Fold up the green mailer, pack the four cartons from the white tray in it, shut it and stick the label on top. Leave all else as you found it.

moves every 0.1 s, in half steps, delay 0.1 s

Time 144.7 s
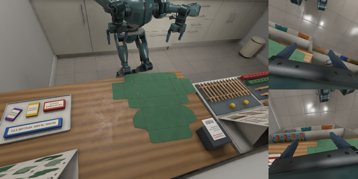C551 R483631457500600501592500540110e425568504 L590634488500600500592500540110e633595548

hold
B502499500
B506495498
B512490497
B519485495
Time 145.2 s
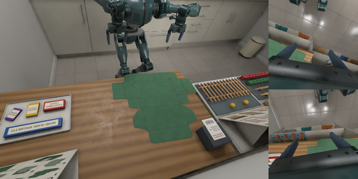C551 R481631454500600501592500540110e424568501 L588634485500600500592500540110e632595544

B525480494
B530475492
B535471491
B539468490
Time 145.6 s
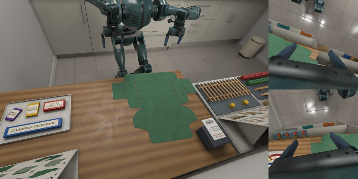C551 R474631440500600501593500538110e418568488 L582634468500600500593500538110e627595526

B542466489
B545464488
B546463488
B547462488
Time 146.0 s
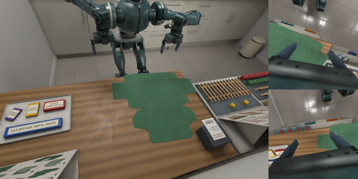C551 R463631418500600501594500534110e408568468 L571634442500600500594500534110e619595499

B546462488
B545463488
B543465488
B541467489
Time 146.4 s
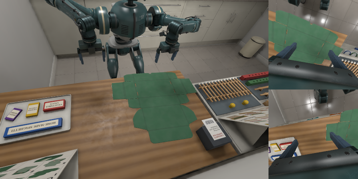C551 R450631395500600501595500531110e397568448 L559634416500600500595500531110e609595471

B537469490
B533473491
B528477493
B523481494
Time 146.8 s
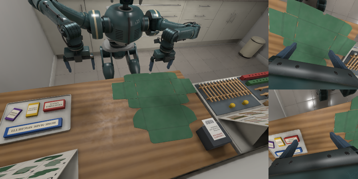C551 R440631379500600501596500528110e388568433 L550634397500600500596500528110e600595450

B517486496
B511491497
B505497499
hold
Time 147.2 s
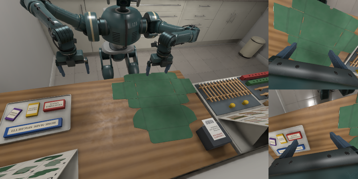C551 R436631373500600501596500528110e385568428 L546634390500600500596500528110e597595443

hold
hold
hold
hold
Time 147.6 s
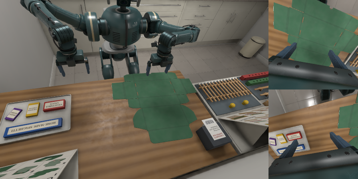C551 R436631374500600501596500528110e385568428 L547634390500600500596500528110e598595444

hold
L498500501
L492502502500498504500
L481504504501494511500
L472508504504490516500e504504503
L463508507505488522500e503504501
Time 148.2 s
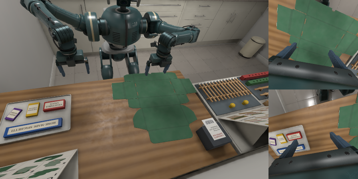C551 R436631374500600501596500528110e385568428 L543635391493600501595506531110e598596443

L451506511507484528500e506510503
L442504514511480533500e506512503
L434500514514474538500e506512503
L428492515520470544500e505514502
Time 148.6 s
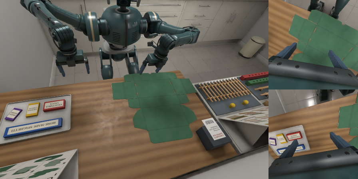C551 R436631374500600501596500528110e385568428 L531635394469595506585525546110e599598444

L422484516525466548500e510518506
L419474515531460551500e509520504
L418462514539456554500e510520506
L422448507548452558500e511522508
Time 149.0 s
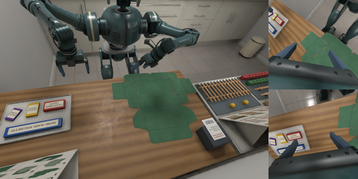C551 R436631374500600501596500528110e385568428 L514630397435575512556537574110e601602445

L428436499558448559500e511524508
L439426488568446560500e512524509
L452420476576446563500e513526511
L469420460585446562500e513530511
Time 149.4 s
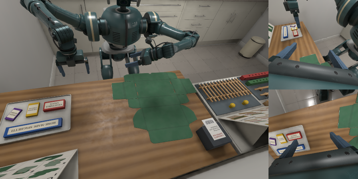C551 R436631374500600501596500528110e385568428 L501615395406534507510506599110e603606446

Re501496502 L487424443594446562500e510528510
Re503498501 L508436429602448564500e511528512
L527454416610448567500e515530515
L544478407615450566500e513530516
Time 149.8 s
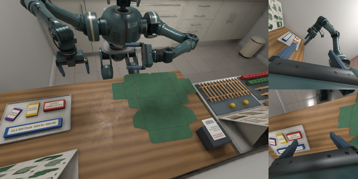C551 R436631374500600501596500528110e386568428 L501601381403494478487434574110e605612449

L558508403619454566500e510532513
L566538406623456569500e511530515
L572570416624456570500
L577602432627454567500
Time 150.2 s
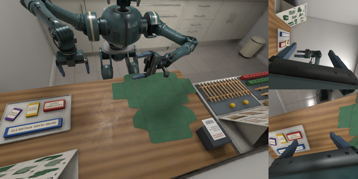C551 R436631374500600501596500528110e386568428 L515608361423490437520402491110e607618452

L575622454625454563500
L574632477616452557500e509518516
L576628497606450546500e509516516
L579610511593450531500
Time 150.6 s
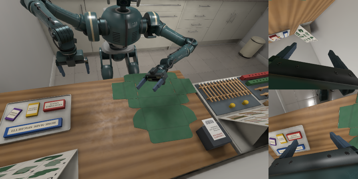C551 R436631373500600501596500528110e386568428 L531635355447528420566455440110e610621455

L580590524581450519500
L580572533570452511500
L579558543563454506500
L575548552559458504500
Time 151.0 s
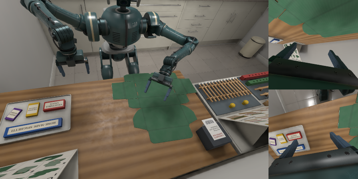C551 R436631374500600501596500528110e386568428 L548652362469565430589494455110e612619458

L568540560556460501500
L562532566553462500500
L554524568549466498500
L550516568546468497500
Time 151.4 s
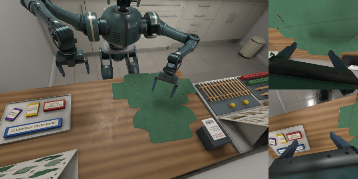C551 R436631374500600501596500528110e386568428 L561659375485588455598507482110e614615461

L543510570542472497500e505492509
L537504566538474495500e504496507
L531500560534478495500
L527496553529480495500
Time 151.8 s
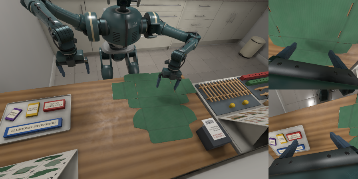C551 R436631373500600501596500528110e386568428 L569660390495598479600506504110e615614463

L525496548525484495500
L518494540523488496500
L514494533519490496500
L512494525512492498500
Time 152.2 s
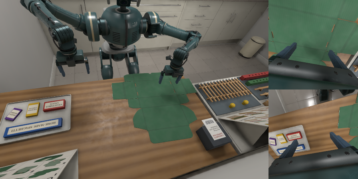C551 R436631374500600501596500528110e386568428 L574659399499600496599502515110e615612464

L508496518508494498500
L505498509506496499500
hold
L500500500
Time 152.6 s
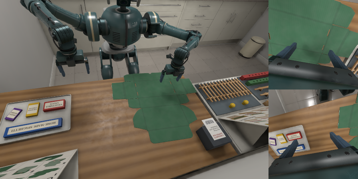C551 R436631374500600501596500528110e386568428 L575658401500600500598500518110e616612464

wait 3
R497500499
R494502497498502501500
R487506493494504501500
R481508490492506502500
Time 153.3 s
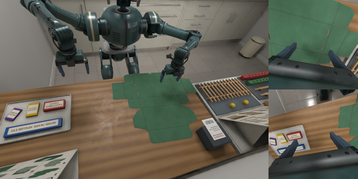C551 R435631373500600500596500527110e385568429 L575658401500600500598500518110e616612464

R473510485490508503500
R468512484488510502500
R462514482485510502500e479510521
R458518482483510503500e479510523
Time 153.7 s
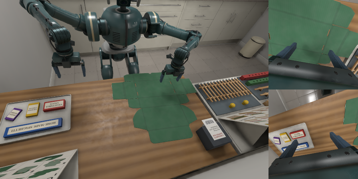C551 R429634370498600492598504520110e381570432 L575658401500600500598500518110e616612464

R454520480481512504500e476512523
R453522478480512502500e474516524
R453524478478512501500e472522525
R455528481478510501500e472526527
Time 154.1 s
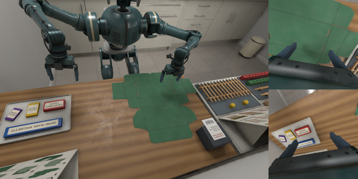C551 R420638366495597478599508511110e376574437 L575658401500600500598500518110e616612464

R460530481477508499500e471528526
R467532482476506498500e471534526
R477534483475504496500e470540524
R489538485475502491500e471544523
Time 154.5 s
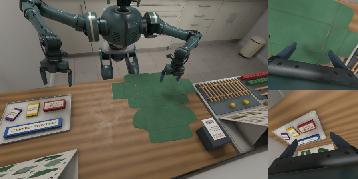C551 R412645362494592462600508504110e369581442 L575659401500600500598500518110e616612464

R506538485474496490500e474546519
R530534483471488484500e477554513
R565522473463474475500e479562507
R593498462460462470500
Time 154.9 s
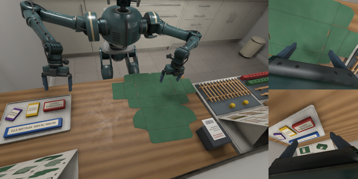C551 R416652358506582443600499509110e364593445 L575658401500600500598500518110e616612464

R605472458456454467500
R601448460455452468500
R591428463448454469500
R580414467440458474500
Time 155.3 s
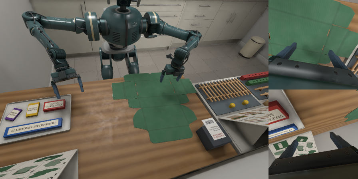C551 R437645350545555429588485544110e362604443 L575658401500600500598500518110e616612464

R569404471428458483500
R556400478409460498500
R548408487389464518500
R547424499380470535500e516560468
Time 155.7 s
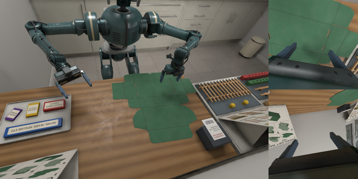C551 R451626344570508429569515571110e364617439 L575658401500600500598500518110e616612464

R554444511377478546500e522554462
R566460525376482549500e528550457
R576478538378482548500e532546455
R582492548378480545500e536536450
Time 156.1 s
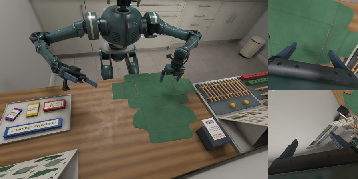C551 R465615348585478452540586531110e369628430 L575658401500600500598500518110e616612464

R587508557379480542500e540526448
R591520564377476539500e543518446
R587534566379472538500e548510443
R580550565382468534500e548502446
